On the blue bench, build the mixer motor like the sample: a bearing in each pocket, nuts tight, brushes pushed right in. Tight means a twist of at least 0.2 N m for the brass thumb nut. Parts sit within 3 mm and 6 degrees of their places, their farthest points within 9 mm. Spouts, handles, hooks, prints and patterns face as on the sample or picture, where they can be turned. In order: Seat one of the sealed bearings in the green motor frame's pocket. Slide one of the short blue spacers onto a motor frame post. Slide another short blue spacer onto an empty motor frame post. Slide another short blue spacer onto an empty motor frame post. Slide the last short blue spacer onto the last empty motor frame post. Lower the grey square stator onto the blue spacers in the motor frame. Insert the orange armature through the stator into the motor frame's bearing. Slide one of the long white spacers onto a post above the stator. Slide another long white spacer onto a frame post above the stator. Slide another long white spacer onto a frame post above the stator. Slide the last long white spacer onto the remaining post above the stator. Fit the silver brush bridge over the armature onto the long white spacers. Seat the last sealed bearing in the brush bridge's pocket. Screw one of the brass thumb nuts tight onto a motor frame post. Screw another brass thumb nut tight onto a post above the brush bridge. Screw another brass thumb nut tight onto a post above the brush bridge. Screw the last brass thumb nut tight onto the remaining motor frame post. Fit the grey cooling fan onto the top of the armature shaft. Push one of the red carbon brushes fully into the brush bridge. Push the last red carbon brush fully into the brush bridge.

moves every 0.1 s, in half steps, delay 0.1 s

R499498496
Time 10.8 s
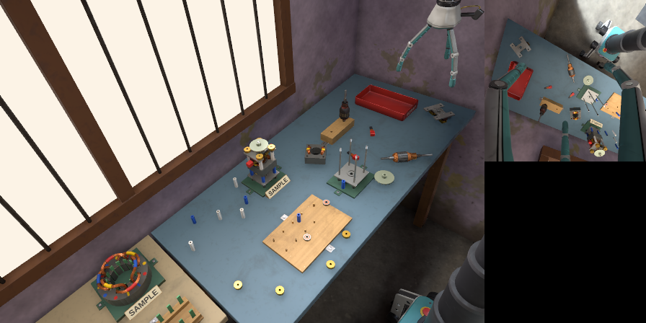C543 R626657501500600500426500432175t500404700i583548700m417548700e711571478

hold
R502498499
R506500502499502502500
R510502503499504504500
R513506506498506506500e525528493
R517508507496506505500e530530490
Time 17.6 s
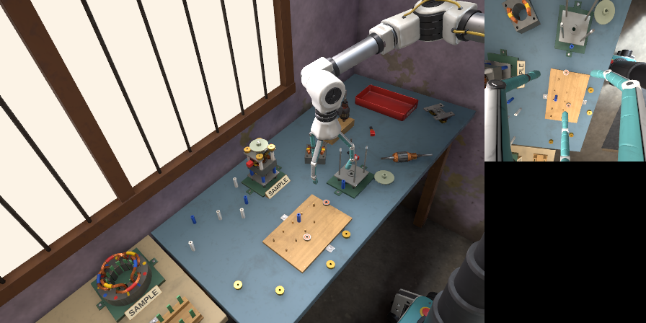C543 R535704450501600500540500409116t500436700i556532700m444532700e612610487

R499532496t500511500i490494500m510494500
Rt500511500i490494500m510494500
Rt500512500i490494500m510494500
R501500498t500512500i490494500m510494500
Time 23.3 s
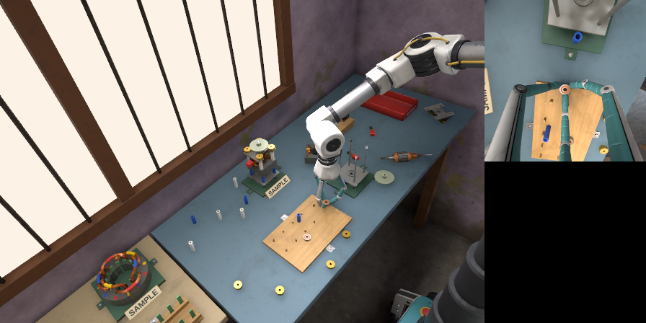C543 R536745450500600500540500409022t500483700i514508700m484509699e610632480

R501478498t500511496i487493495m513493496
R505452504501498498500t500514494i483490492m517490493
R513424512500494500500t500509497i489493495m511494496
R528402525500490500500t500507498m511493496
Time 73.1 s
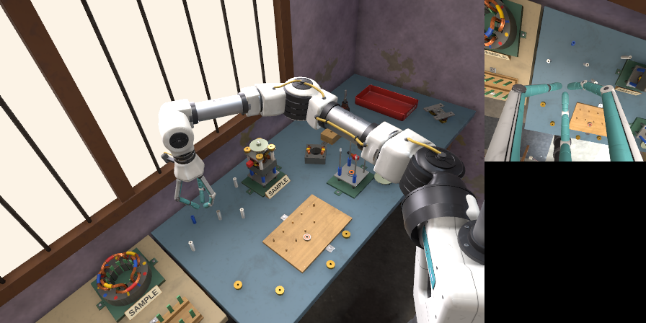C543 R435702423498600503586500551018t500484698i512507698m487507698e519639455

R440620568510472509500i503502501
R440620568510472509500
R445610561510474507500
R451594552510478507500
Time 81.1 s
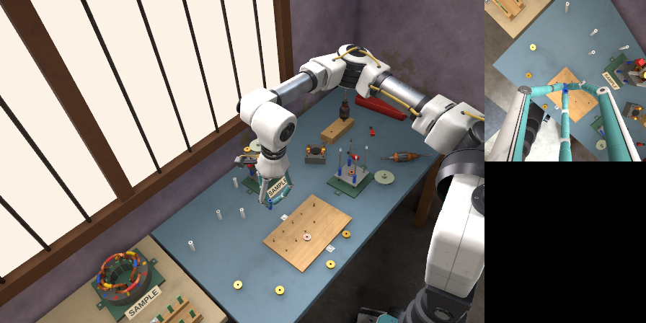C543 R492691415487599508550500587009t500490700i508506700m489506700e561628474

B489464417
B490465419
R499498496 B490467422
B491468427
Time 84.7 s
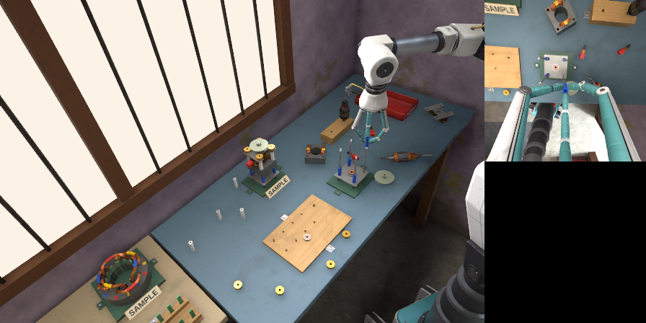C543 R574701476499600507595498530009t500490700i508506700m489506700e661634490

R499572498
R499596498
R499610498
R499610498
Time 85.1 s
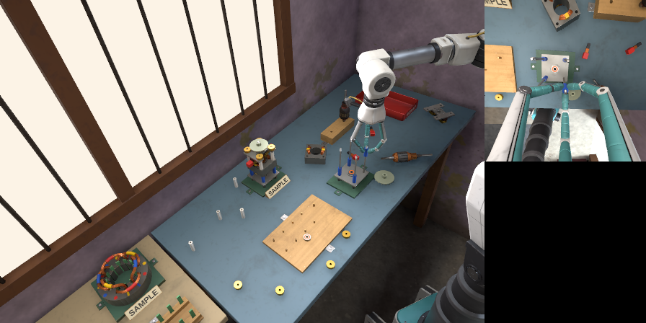C543 R574715476500600507595498530009t500490700i508506700m489506700e660640491

R499596498
R499572496
R499548498
R499524498
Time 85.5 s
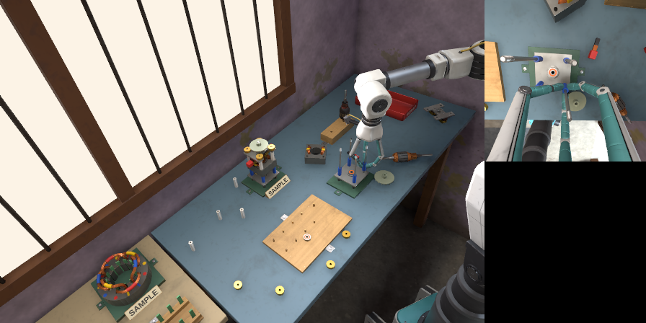C543 R574731476499600507595498530009t500490700i508506700m489506700e660650492

hold
R499500498
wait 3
R499498498t500501499i499499499m504497498
R499494498t500501500i500499500m501499500
R499480498t500499500i501500500m499500500
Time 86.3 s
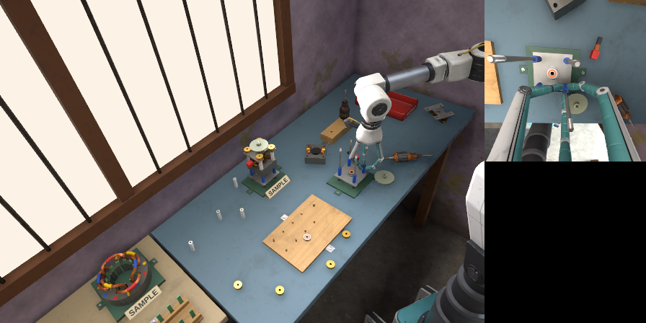C543 R574733476499600507595498530009t500490700i508506700m489506700e660651492

R499464498t500499500i501501500m499501500
R498438499t500498500i501501500m498501500
R495416503500502500500t500497500i502501500m498501500
R489390507498504499500t500494500i505503500m496502500
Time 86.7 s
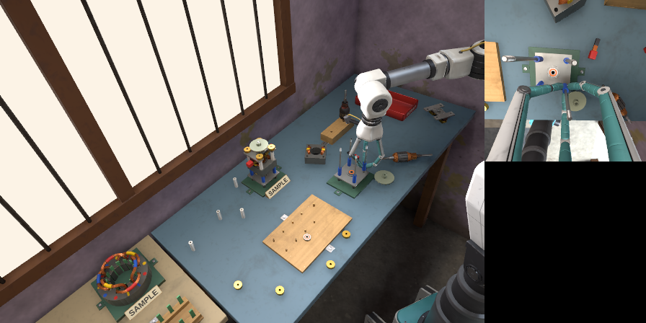C543 R574728476499600507595498530013t500488700i510507700m488507701e660649492

R481378513498508499500t500490499i509504499m493504499e493434494
R462384530498516501500t500487499i512506499m489506499e474440490
R439408551498526501500t500485500i514507500m487508499
R419462570496534501500t500484500i515508500m486509498
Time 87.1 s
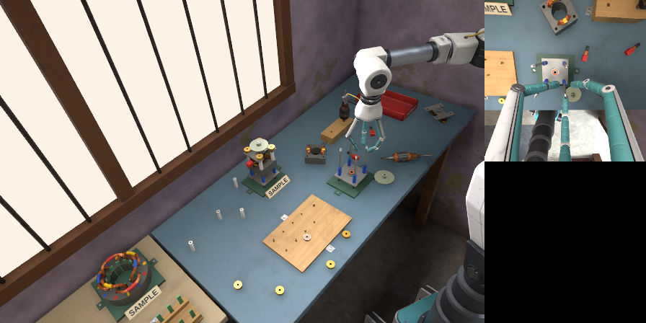C543 R571708479499600506597499526034t500477699i518511699m477513701e659638491

R409514582496538501500t500484500i515509500m486509498
R412562578496536501500t500484500i515509500m485509500
R418586572498534501500t500483500i515509500m487507500
R424598567498532501500t500483500i515509500m488507501
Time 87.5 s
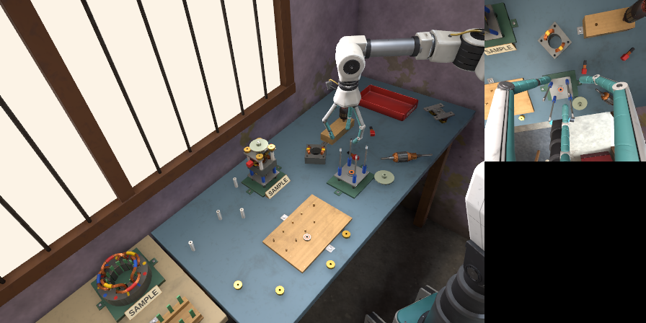C543 R556707492500600503600500505077t500456700i537522700m458524699e645639488

R427598562499530502500t500486500i513507500m489506500
R436588556499528502500m493504500
R447576547499524502500t500496500
R461556534499518502500
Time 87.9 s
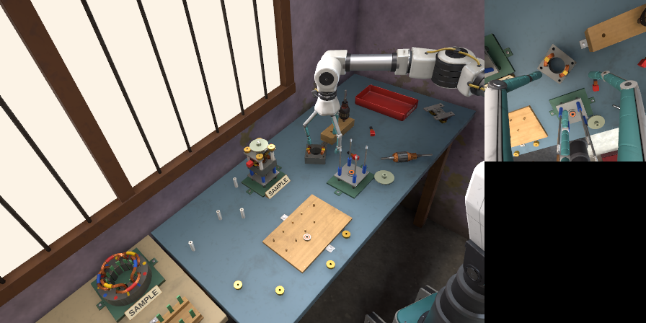C543 R544723504500600500599500486113t500437700i554531700m445532700e631649483

R473538521502512501500
R486520511502506501500
hold
hold
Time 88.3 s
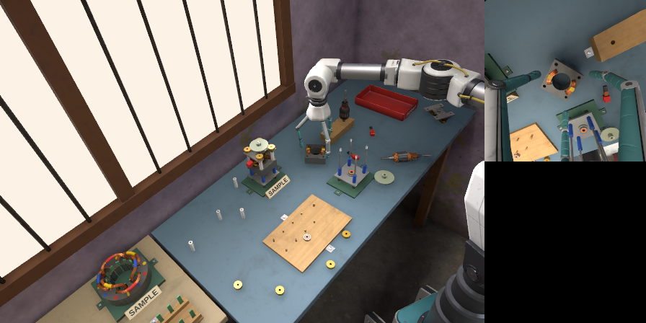C543 R538732509500600500597500477115t500436700i555531700m445532699e622654478

hold
hold
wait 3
R501498496
hold
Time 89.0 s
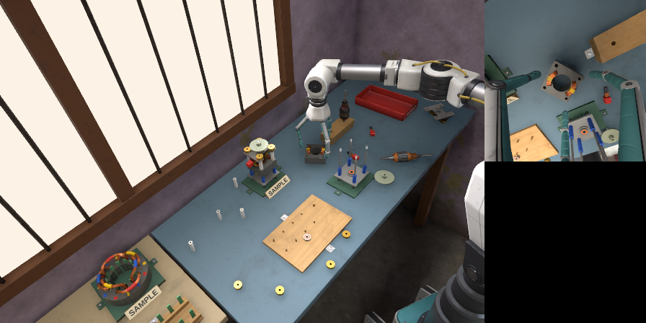C543 R538732509500600500597500477115t500436700i555531700m445532699e622654478

hold
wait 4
R496508499
R496520499
R496536499
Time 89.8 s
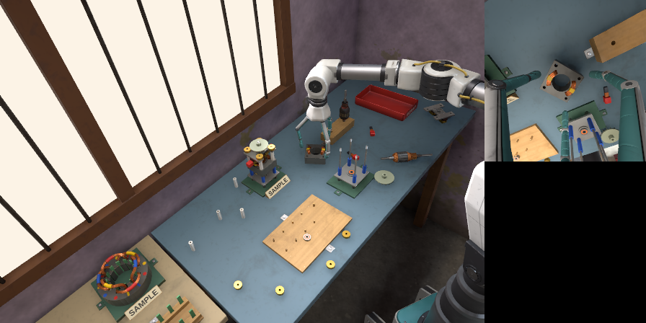C543 R538732509500600500597500477115t500436700i555531700m445532699e622654478

R497542497
R499540498
R499530498
R501518498
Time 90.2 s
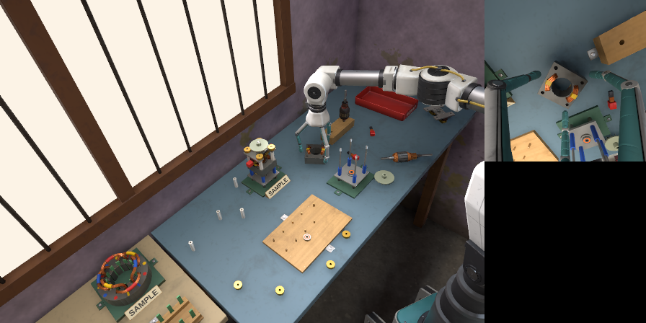C543 R538739509500600500597500477115t500436700i555531700m445532699e621658477

hold
hold
hold
Rt500502500i498499500m503499500
R499500496t500508500i493496500m507496500
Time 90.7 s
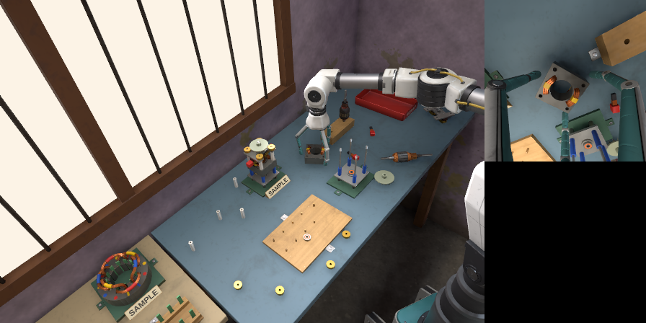C543 R538742509500600500597500477115t500436700i555531700m445532699e621659477

Rt500511500i490494500m510494500
Rt500511500i490494500m510494500
Rt500512500i490494500m510494500
R501498498t500500499i490494500m501500500
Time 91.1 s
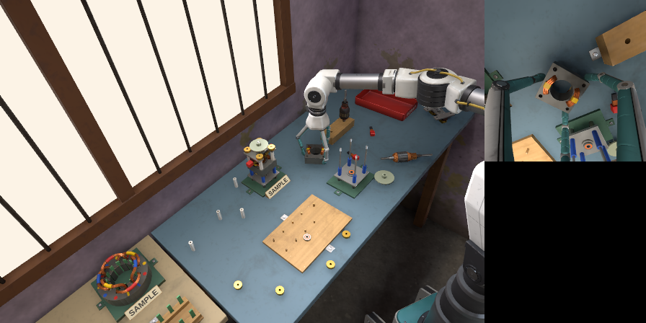C543 R538742509500600500597500477092t500447700i545526700m454526699e621659477

Rt500508499i489494499m511494499
Rt500527496i467482493m534481493
Rt500545490i448471482m555469482
Rt500548488i443469479m560468479
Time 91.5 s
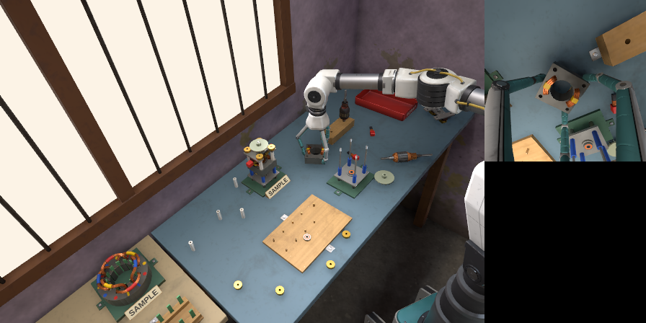C543 R537742509500600500597500477086t500450699i543522700m456523699e621659477

Ri441475479m560475480
Rt500537490i439477478m561476479
Rt500532492i438477477m562476478
R502492499i437478477m562477478
R501478496
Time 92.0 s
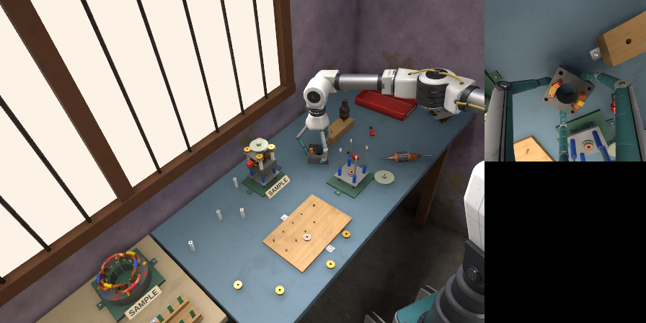C543 R537742509500600500597500477075t500462697i542518699m457519699e621659477

R503458497t500531492i436479476m564478477
R505426489502494501500t500530493i436478477m563478478
R512394481502486501500t500525494i436480477m563480479
R520360466500476500500t500517496i436482477m564481478
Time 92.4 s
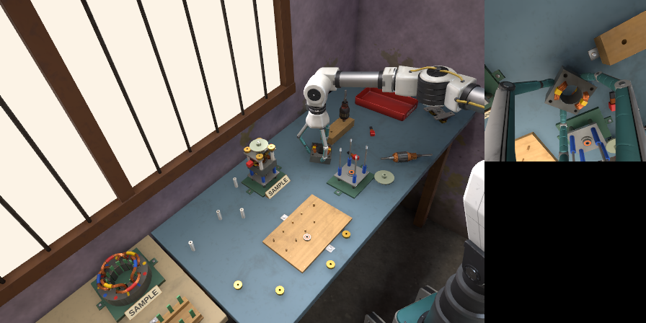C543 R538738509500600500597500478069t500471696i542519699m457519699e622657478

R528346456500468500500t500515496i435482476m565481477
R533340451500462500500t500514497i435482477m565482477
R537346444501458498500t500513497i435483477m565483478
R545364434499448498500t500512498i435484477m565484478
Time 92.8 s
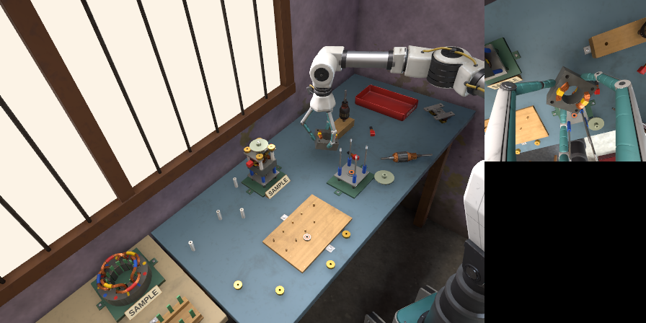C543 R542715503499600501600501495069t500471696i542519699m457520699e630644482

R553388418499436498500t500511498i435485478m565485478
R565426400499420498500t500510498i435486478m566485478
R573460392499412498500t500509498i435487477m566486477
R567492399499418498500t500508498i434487477
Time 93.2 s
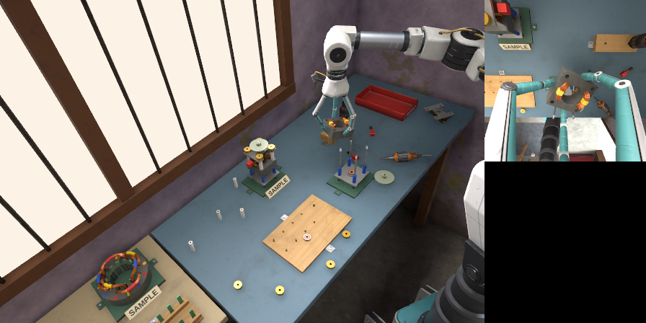C543 R551696491499600501595501531069t500471696i542519699m457520699e640634485

R555512418499434498500
R532524447499460498500
R514528473499480498500
R500518492
